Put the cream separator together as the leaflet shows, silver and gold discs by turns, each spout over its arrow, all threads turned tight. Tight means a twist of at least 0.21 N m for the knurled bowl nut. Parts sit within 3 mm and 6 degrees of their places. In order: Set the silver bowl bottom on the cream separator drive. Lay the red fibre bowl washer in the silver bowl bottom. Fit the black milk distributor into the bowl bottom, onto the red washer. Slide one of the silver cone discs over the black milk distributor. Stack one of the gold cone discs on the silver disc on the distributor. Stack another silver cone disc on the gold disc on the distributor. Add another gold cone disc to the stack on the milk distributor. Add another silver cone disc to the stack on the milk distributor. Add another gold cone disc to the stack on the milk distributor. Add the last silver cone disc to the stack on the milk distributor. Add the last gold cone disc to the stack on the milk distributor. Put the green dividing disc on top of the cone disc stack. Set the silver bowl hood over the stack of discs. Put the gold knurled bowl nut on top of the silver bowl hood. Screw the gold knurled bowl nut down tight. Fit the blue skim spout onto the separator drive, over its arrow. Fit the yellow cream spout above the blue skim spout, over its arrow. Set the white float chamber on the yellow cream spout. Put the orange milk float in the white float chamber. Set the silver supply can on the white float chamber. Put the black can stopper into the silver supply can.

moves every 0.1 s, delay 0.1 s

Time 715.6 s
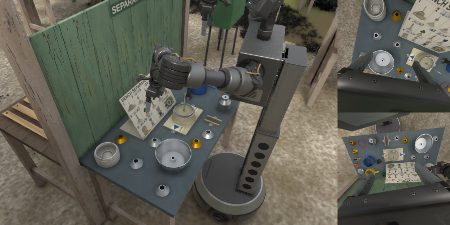C543 R548634539500600500461500408110e599569586 L480709490484599507540500592110e503620430

B500500460
R500500498 L500500498 B500500468
B500500478
L501500499500499500500 B500500488
R500500498 L500500498
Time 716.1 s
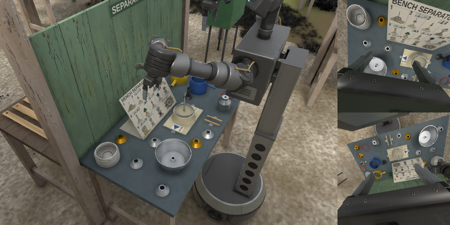C543 R551634549500600500449500414110e609569588 L478709510485599509552500586110e492620447

hold
hold
hold
hold
hold
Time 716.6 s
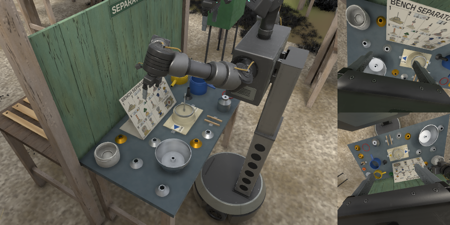C543 R551634549500600500448500414110e609569588 L477709510485599509552500586110e492620447

R500508510500501500460
R500517520500502499460
R500527533499505498460
R500534542498509498460
R500537546497513497460
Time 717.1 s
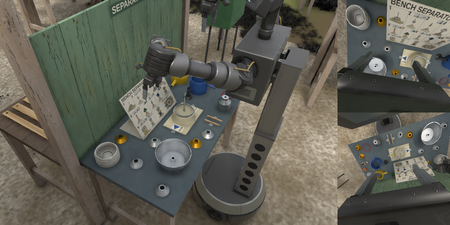C543 R551639555501600500446501416092e607570596 L478709510485598509552500586110e492620447

R501538546497516496473
R501538544496519495500
R500538543496519496500
R500537543496519496500
R500537544495519496500
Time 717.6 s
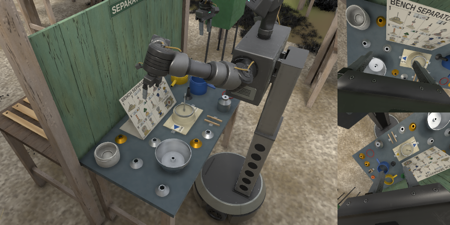C543 R552658577507599492425500434050e602581621 L477709511485599509552500586110e492620447

R500538545495520497500
R500538545495519497500
R500538544495519498500
R499538543495519498500
R499538543494519498500
